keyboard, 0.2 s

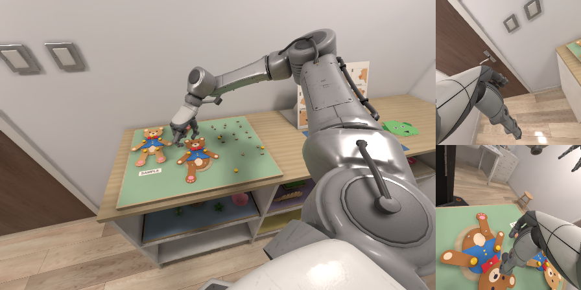R -117 415 474, 1 100 0, -68 0 -73, 25, tips 15 22 122, 17 79 123, 7 48 80, -11 44 71. L -594 165 121, 0 100 0, 58 0 -82, 104, tips 9 10 133, 25 -112 135, 6 -113 135, -11 -113 131. Base. Head -35 42. Camera 500, 0 67 74, 100 0 0

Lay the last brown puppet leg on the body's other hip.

R> a7 w29 e18
